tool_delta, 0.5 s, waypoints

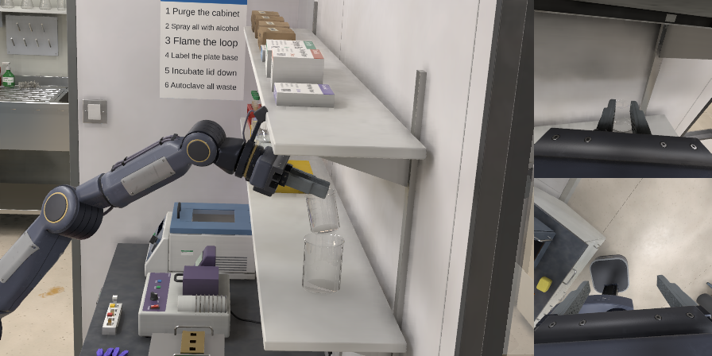R -570 664 948, 0 100 0, -67 0 -74, 110. L 115 414 1387, 95 29 -14, -15 0 -99, 23. Camera 1904, 1 28 96, 100 -4 0

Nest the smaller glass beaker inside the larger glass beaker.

R500500500500500500500 L500501501500500500501
